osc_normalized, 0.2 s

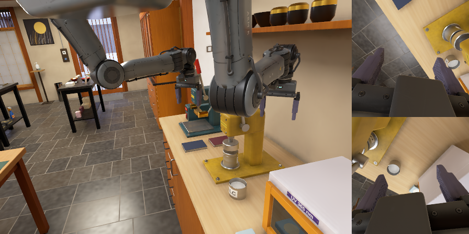R 450 -317 320, 0 0 -100, 0 -100 0, 94. L 496 67 321, 0 0 -100, 0 -100 0, 94. Base. Camera -351 -374 618, 79 49 -36, 50 -87 -8

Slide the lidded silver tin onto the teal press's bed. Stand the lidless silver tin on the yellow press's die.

[0.000, 0.000, 0.000, 0.000, 0.000, 0.000, -1.00, 0.000, 0.000, 0.000, 0.000, 0.000, 0.000, -1.00, 0.177, 0.337, -0.203]
